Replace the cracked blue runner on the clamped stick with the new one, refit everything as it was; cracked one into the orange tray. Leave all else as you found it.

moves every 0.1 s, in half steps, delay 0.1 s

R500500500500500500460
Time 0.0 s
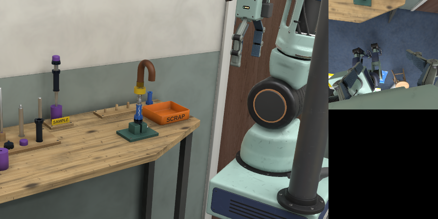C520 R563583584500600500551500586138e578492500

R494492501500502500460
R484478502500504500460
R461466508500506500460
R435456512500508500460
R415456515500510500460
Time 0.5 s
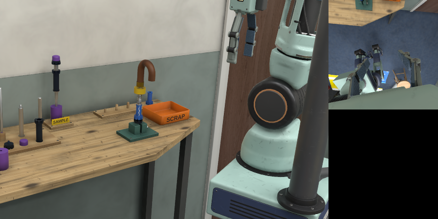C520 R558577586500600500555500584092e577492501

R406462518500512500460
R400470519498512500460
R400476519498512500460
R399480517500512502460
R399486517500512502500
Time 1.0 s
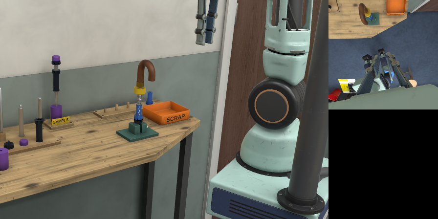C520 R532568591501600500564500577020e563492508

R398490520500512502500
R396494522500512500500
R398496520500512500500
R398500520500512502500
R398506520500512502500
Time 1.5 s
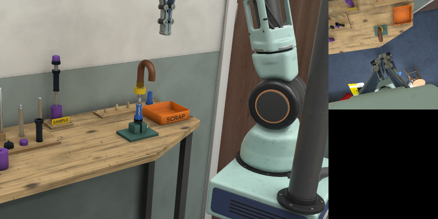C520 R504565597501600499572500569000e544496517

R402514519500512502500
R414522517502510502500
R433526512500508502500
R457524509500506502500
R479522505
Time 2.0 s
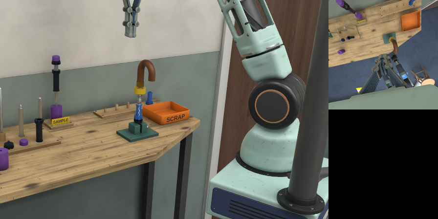C520 R481570601501600499578500562000e527505526

R492516501
R498510500e493502495
R498504500500502500500
R498502500500502500500
hold
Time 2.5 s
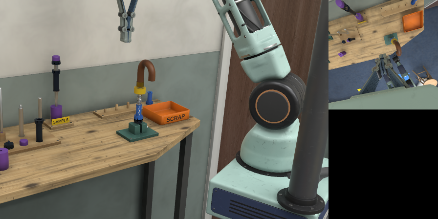C520 R479573601500600500579500561000e524506527

hold
R502502502
R507516509
R513534516
R515562520
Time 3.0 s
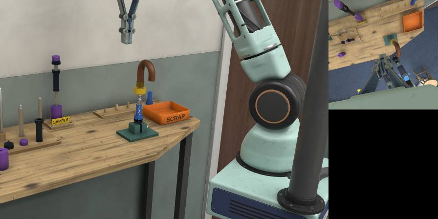C520 R480576603500600500579500561000e524507527

R517580518502500500500
R519578503
R523560488
R530538485
R539520488
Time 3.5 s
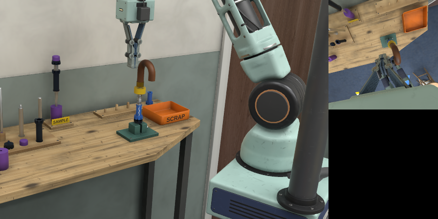C520 R485594604500600500579500561000e524507528

R550506498
R558502509
R560500533
R559500558
R536500579
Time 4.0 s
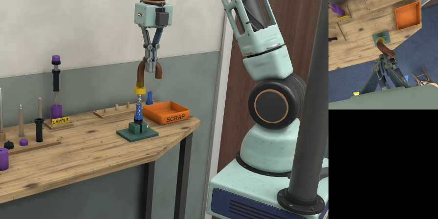C520 R500596607500600501579499561000e530504527

R503500587
R467502578500500500500
R440502560
R421502528
R413502497
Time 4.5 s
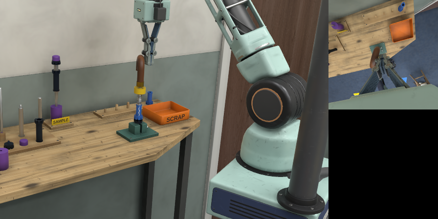C520 R494596627500600500579500561000e523515543

R421500461e468508477
R442500436e479484453
R473496419e502460435
R507498416
R541498427
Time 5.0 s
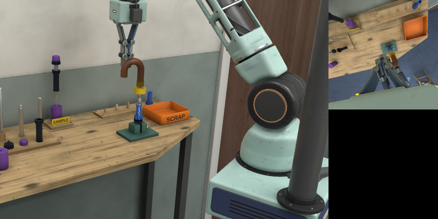C520 R479596613500600501579499561000e517515536

R567498447
R582498479
R585500511
R572502546
R551500569
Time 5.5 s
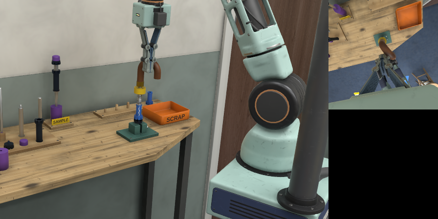C520 R498596606500600501579500561000e529503526

R517500582
R485502585
R452504568
R428502545
R417500511
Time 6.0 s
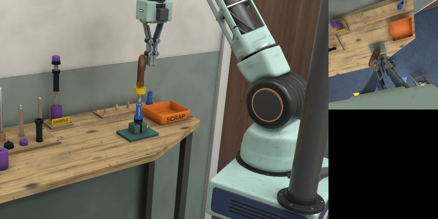C520 R496596625500600500579500561000e524513542

R416500480e465522493
R431500448e474496463
R456500426e491472443
R494496418e514452431
R524498419
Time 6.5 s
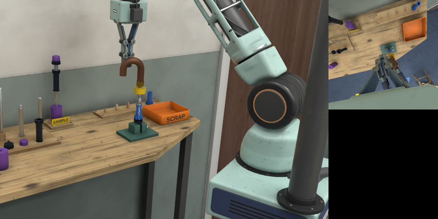C520 R479596615500600501579499561000e516517538

R555498437
R577498460
R585498497
R579500528
R562502559
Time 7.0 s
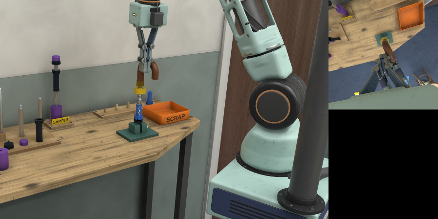C520 R496595605499600501579500561000e528504525

R536502577
R499502585
R467502578
R438502556
R420502532
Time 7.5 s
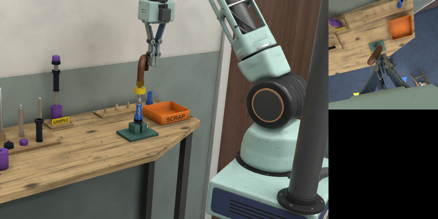C520 R498596624500600500579500561000e524512540

R416500493
R422500463
R446498435e482482450
R472498423e496464436
R501498425
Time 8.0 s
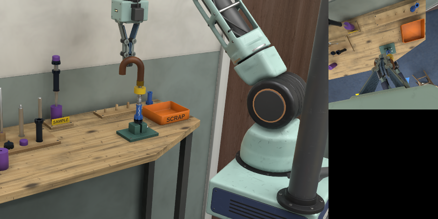C520 R479596617500600500579499561000e516518540

R521498438
R528500457
R526498472500502500500
R511488492504508501500
R495474505509514503500
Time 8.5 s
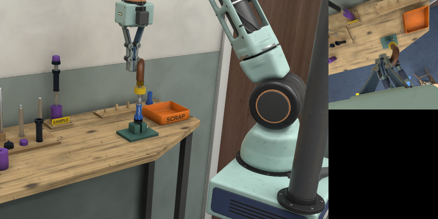C520 R484595605499600501580500560000e522508527

R488462512513520504500
R488458512515522506500
R491462507513518504500
R495474505509512503500
R497486505504508501500
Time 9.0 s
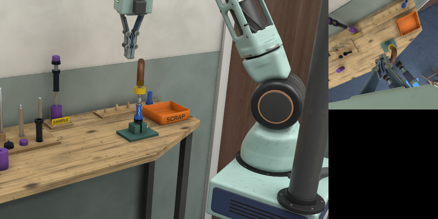C520 R482586607497599513589497546000e525504522

R498492502502506502500
R498496500
hold
hold
hold
R505490503506508501540
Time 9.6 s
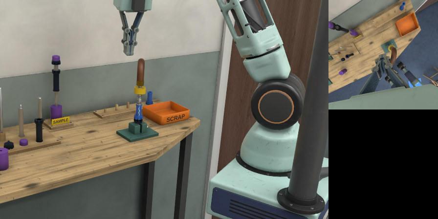C520 R481584607496599515591497542000e525504520

R511480508513518504540
R522480515517524505540
R532490521519528507540
R532504523519530507500
R530516522519530507500
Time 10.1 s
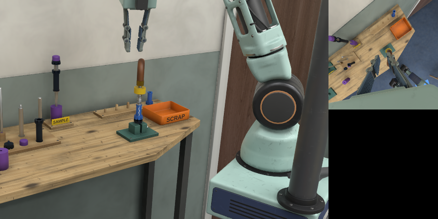C520 R486581610496596527596497526032e530500515

R523528517519530505500
R516538512519528505500
R507554505512516502500
R502564502504506501500e469514497
R500562500e470516503
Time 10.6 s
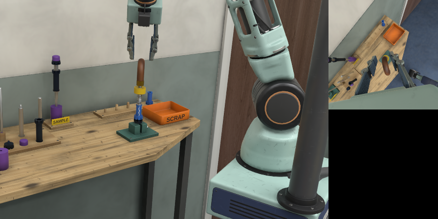C520 R491590614499590543600500502046e529500510

R500552500e479512507
R500538500
R500524500
R500514498
R500508498
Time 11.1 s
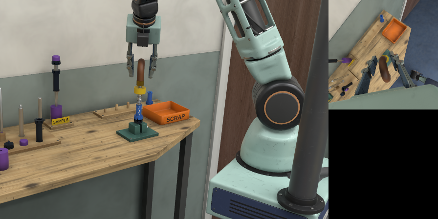C520 R491602614499590543600500502046e524503511

R500504500
hold
hold
hold
R500500500500500500460
R500500500500500500460
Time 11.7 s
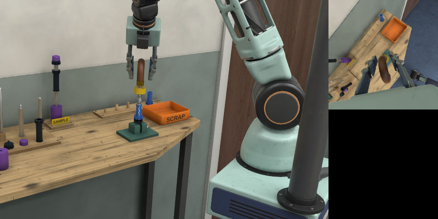C520 R491603614499590543600500502046e523503511

R500500500500500500460
R500500500500500500467
hold
hold
R500498500500492500500
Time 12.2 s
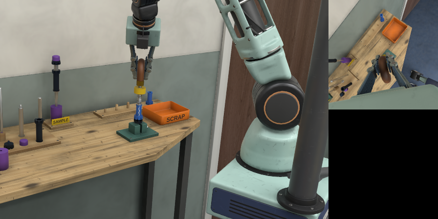C520 R491603614499590543600500502020e523503511

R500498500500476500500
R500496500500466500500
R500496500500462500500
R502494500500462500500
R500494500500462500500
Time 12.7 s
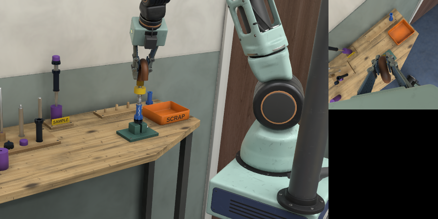C520 R491603614488590541596500527020e531500514

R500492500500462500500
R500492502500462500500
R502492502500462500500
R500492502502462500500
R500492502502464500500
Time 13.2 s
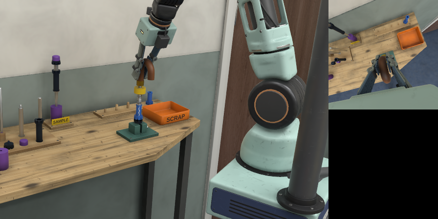C520 R491603614475591534580500560020e540498520

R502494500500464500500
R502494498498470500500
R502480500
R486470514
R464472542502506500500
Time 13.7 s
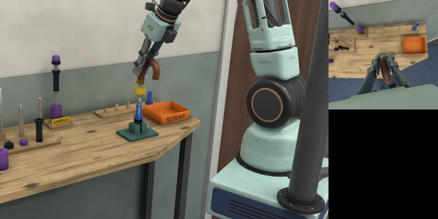C520 R491599615467591527564500577021e544497523

R446490567500510500500
R437512578500510500500
R436530583500508502500
R435544581502510502500
R440556574502510502500
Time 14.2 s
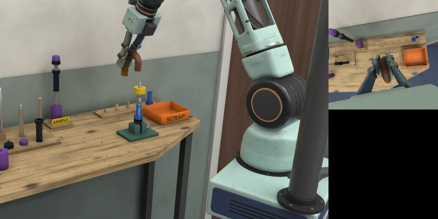C520 R476600634470591529570500572020e531506535

R446568569502510502500
R453578562502510502500e445576551
R461588550502510502500
R471590537502510502500
R483584523502508502500
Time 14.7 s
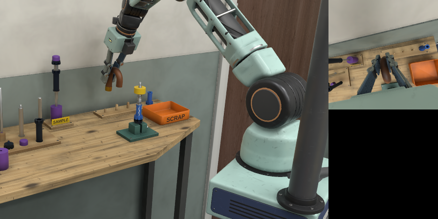C520 R464618649473591532575500566020e516527551

R490566512502506502500
R497542505502504500500
R502524502500504500500
R502514500
hold
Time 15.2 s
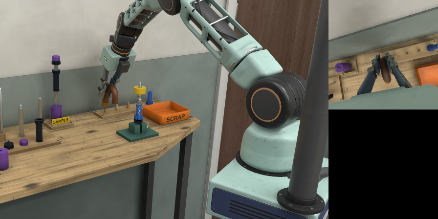C520 R461634653474590534579500561020e511536555

R500502500
hold
hold
R497506505495500495500
R495512507491500491500
R497520505493500493500
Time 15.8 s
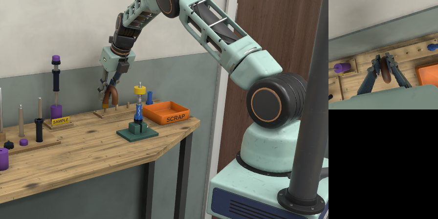C520 R461635654476592532579499561020e511538556

R500522500
R500520500
R500516500
hold
hold
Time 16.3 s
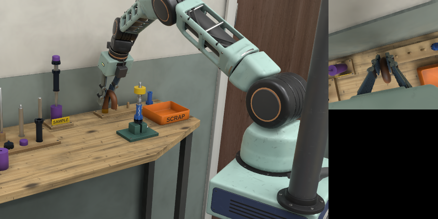C520 R461640654478593530579499561020e509543558

R500502500500500500528
hold
hold
hold
hold
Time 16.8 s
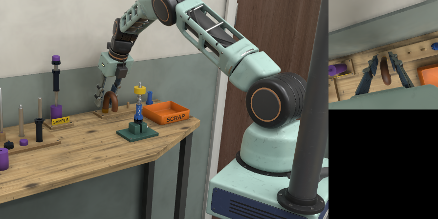C520 R461640654478593530579499561046e509543558

hold
R498492500
R498478500
R500456500
R500432500
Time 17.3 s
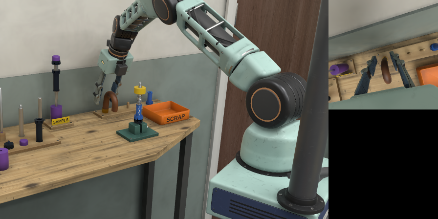C520 R460637654478593530579499561048e509542558

R505416493
R512408484502500500500
R524414470
R535424454502500502500
R547438440e533420436
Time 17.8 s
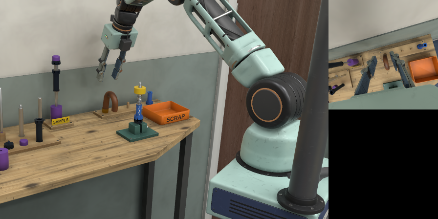C520 R464615649477592531579499561048e514529551

R554450431e538422431
R558464426500500500500e544428433
R561474426502500502500e553434433
R563484422
R563494420500500500500
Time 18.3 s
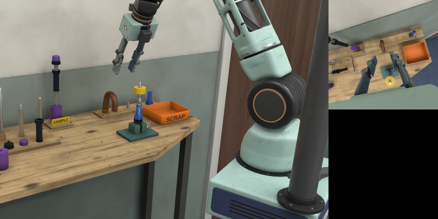C520 R479604630475591534579499561048e526508533

R556508429500500500500
R546524444
R529536465
R512540484
R502534498
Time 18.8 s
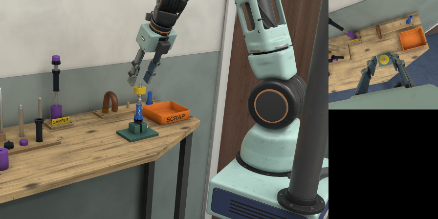C520 R491609614474590534579499561048e538499522

R500522502
R500510500500500500500
hold
hold
hold
R500500500500500500480
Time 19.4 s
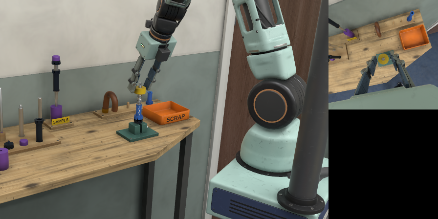C520 R491613614475591534579499561048e536500524

hold
hold
hold
hold
hold
R500494500
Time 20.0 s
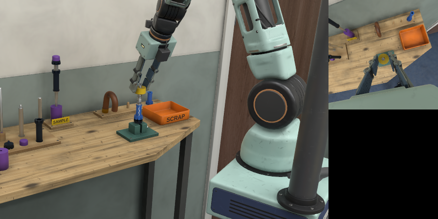C520 R491613614475591534579499561035e536500524

R500486500500500500490
R500472500
R500456500
R495452519
R486462557
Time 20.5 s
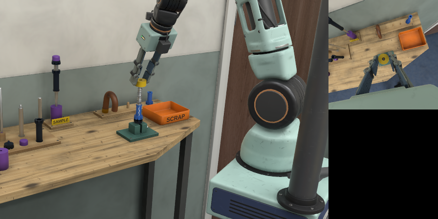C520 R491605615474590534579499561035e539498521

R479482588
R477502603
R478520607
R478532607
R477544603
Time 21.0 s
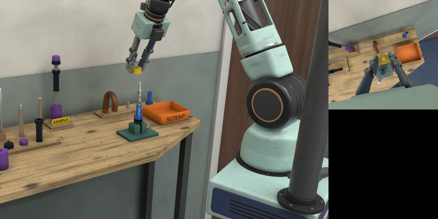C520 R486604639475591533579499561035e529507536

R478554596
R481568588
R482580580e476584570
R485584561e482576557
R492582540e490560540
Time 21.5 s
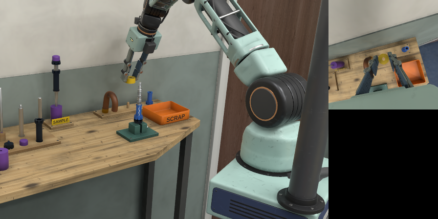C520 R481622663475591533579499561035e521529558

R497566523e494542525
R497546509
R498524502
R500514500
R500510500
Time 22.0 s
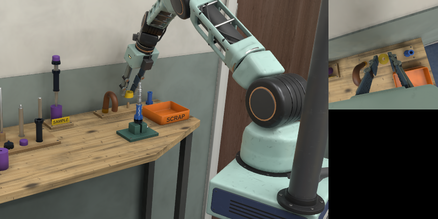C520 R480635668475591534579499561035e520539565

hold
hold
hold
R500510500
R502522500
R502530500
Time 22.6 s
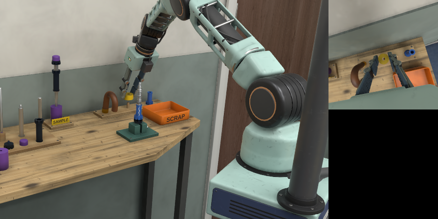C520 R480637667475591534579499561035e520540565

R500532500
R500530498
R500524500
R500516500
R500510500
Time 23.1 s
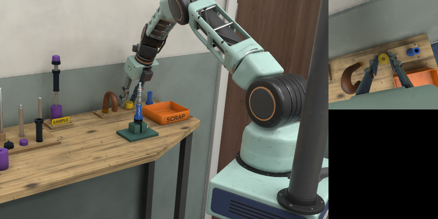C520 R480645668475591534579499561035e519543567

hold
R500502500
hold
hold
R500502500500500500513
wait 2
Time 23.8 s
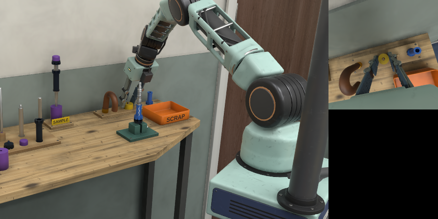C520 R480645667475591534579499561037e519544568

hold
R500496500
R500488500
R499464496
R501430492
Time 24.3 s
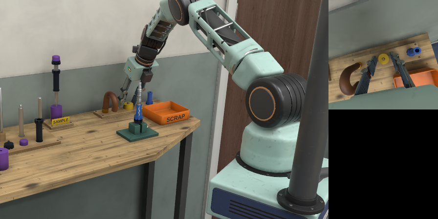C520 R480645668475591534579499561048e519544567

R505408481
R507404469
R509412452
R511420440
R518432431e512430431
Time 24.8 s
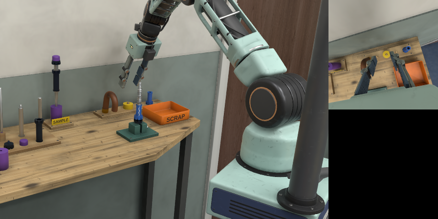C520 R481622660474590535579499561048e522528557

R516440423
R517448414
R521458410
R522470404
R521478402
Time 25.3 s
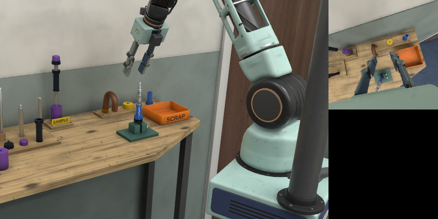C520 R486607639474590535579499561048e528509538

R520496406
R519518410
R514542433
R507560469
R503562493
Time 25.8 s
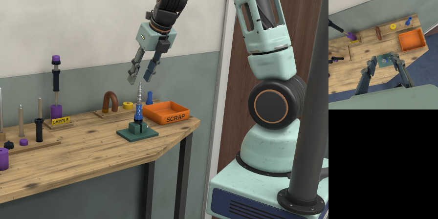C520 R491608615474590535579499561048e538499522

R500544502
R500524500
R500514500
R500508502
hold
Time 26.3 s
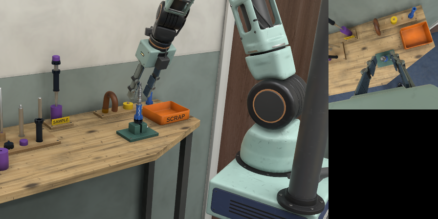C520 R491619614474590534579499561048e535501526

hold
R500500498
hold
R500500500500500500460
hold
hold
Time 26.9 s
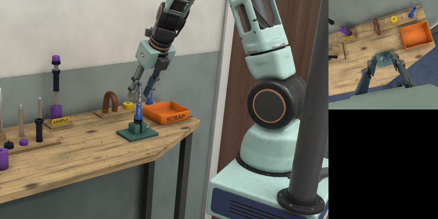C520 R491619614474590534579499561044e535502527

hold
hold
hold
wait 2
R500492500
R500480500
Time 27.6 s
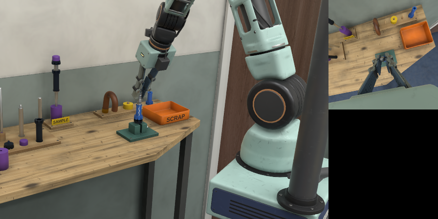C520 R491619614474590534579499561014e535502527

R500460500
R500440500
R500426500
R500424500
R499438520
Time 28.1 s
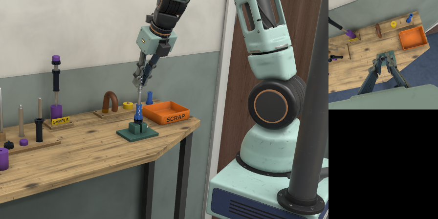C520 R491607614474590534579499561014e539498521

R496454555
R497478583
R495498600
R496514606e455544574
R496524606e459552577
